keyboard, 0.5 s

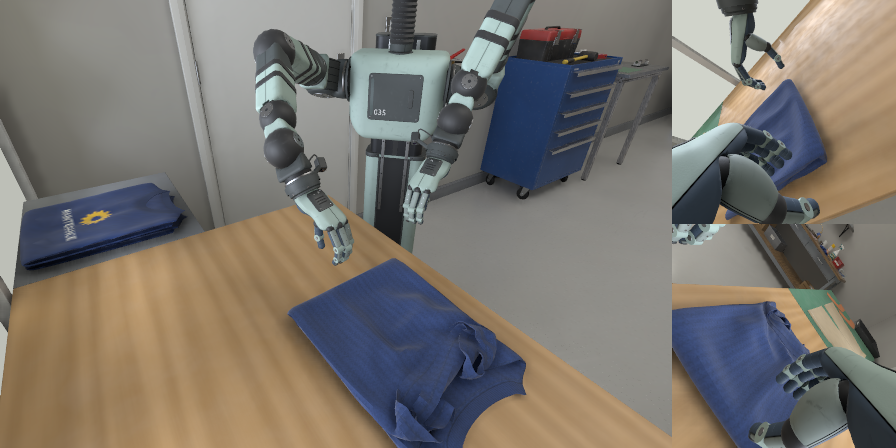R -6 398 560, 4 100 -2, 71 -5 -70, 45, tips 13 10 105, 17 68 105, 3 68 105, -10 69 103. L 176 391 689, 1 100 0, 62 -1 78, 46, tips 13 -10 105, 18 -68 106, 3 -69 105, -10 -69 102. Base. Camera 517, 0 52 85, 100 0 0

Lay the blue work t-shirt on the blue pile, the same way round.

R> a25 f7 s14 k1 e3 l1 x1 L> a21 f5 s16 k2 q17 j1
